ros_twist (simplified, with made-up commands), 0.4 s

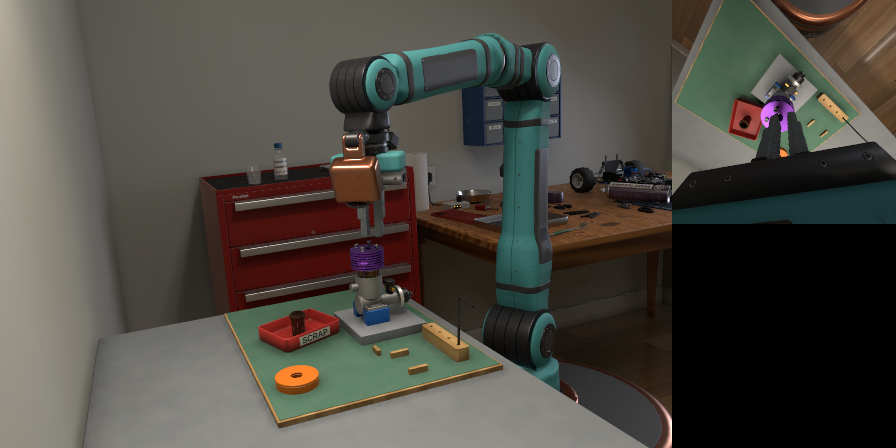R 494 235 176, 1 0 -100, -83 55 -1, 11. Camera 803 1072 372, -28 -94 -20, -95 30 -8

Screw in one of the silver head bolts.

twist: {linear: {x: -0.001, y: 0.008, z: -0.001}, angular: {x: 0.00, y: 0.00, z: 1.92}}
gripper: {position: 0.011}
